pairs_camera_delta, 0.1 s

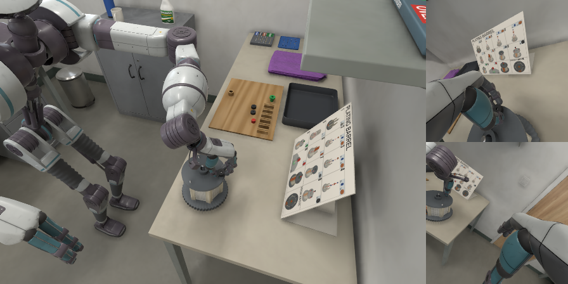R -353 206 505, 2 68 73, 96 19 -20, 119, tips 21 -14 152, 30 130 154, 6 130 155. L 28 101 847, 2 68 73, -91 31 -26, 17, tips 22 -39 153, 34 -76 154, 8 -76 154. Base. Camera 844, -2 -68 -73

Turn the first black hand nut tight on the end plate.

R: position x=+0 y=-1 z=+0 index index_x=+0 index_y=+0 index_z=+0 middle middle_x=+0 middle_y=+0 middle_z=+0 | L: position x=+0 y=-1 z=+1 rotation rx=+0.2 ry=+8.8 rz=+9.5 grip=-15 thumb thumb_x=+4 thumb_y=-32 thumb_z=-13 index index_x=-3 index_y=+16 index_z=-5 middle middle_x=-1 middle_y=+14 middle_z=-6 | base forward=+0 left=+0 turn_left=+0.0
